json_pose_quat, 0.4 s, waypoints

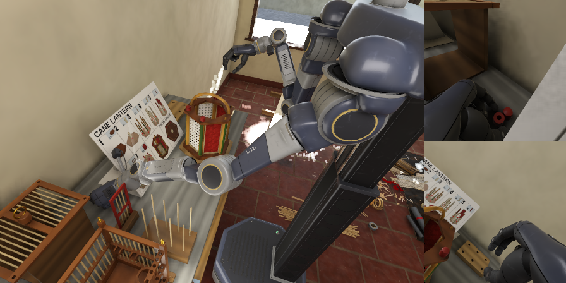R 401 -370 337, 36 8 -93, 91 19 37, 27, tips 15 26 124, 24 67 126, 7 67 125, -10 40 66, -21 39 60. L 715 233 17, 55 -30 -78, -44 -90 3, 17, tips 15 -24 124, 15 -69 125, 6 -44 74, -10 -41 66, -22 -39 59. Base. Camera 233 607 735, 16 -74 -65, -95 -29 9
{"right": {"position": [0.401, -0.370, 0.337], "rotation": [0.120, 0.619, 0.762, 0.147], "gripper": 0.027, "thumb": [0.015, 0.026, 0.124], "index": [0.024, 0.067, 0.126], "middle": [0.007, 0.067, 0.125], "ring": [-0.010, 0.040, 0.066], "little": [-0.021, 0.039, 0.060]}, "left": {"position": [0.715, 0.233, 0.017], "rotation": [0.089, 0.919, -0.210, 0.321], "gripper": 0.017, "thumb": [0.015, -0.024, 0.124], "index": [0.015, -0.069, 0.125], "middle": [0.006, -0.044, 0.074], "ring": [-0.010, -0.041, 0.066], "little": [-0.022, -0.039, 0.059]}, "base": [0.000, 0.000, 0.000]}

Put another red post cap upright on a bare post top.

{"right": {"index": [0.024, 0.068, 0.125], "middle": [0.007, 0.068, 0.125]}, "left": {"position": [0.715, 0.234, 0.017], "gripper": 0.011, "thumb": [0.015, -0.028, 0.124], "index": [0.015, -0.065, 0.125], "middle": [0.006, -0.043, 0.075], "little": [-0.021, -0.039, 0.059]}}
